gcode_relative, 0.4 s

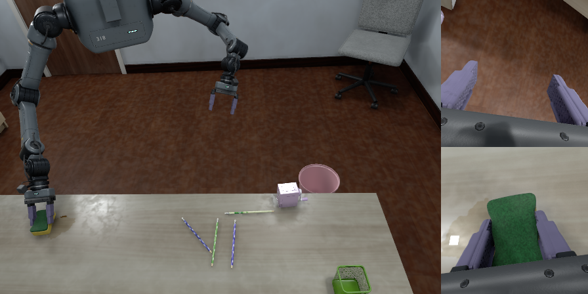R 582 -483 747, 71 -20 -67, -26 -97 1, 54. L 348 348 842, 44 -43 -79, -27 -90 34, 94. Base. Camera 1491 -12 1768, -69 20 -70, 35 94 -7

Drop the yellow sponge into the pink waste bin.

T1 G91 G1 X12.2 Y47.5 Z-0.5 A0.0 B0.0 C0.0 S53.0
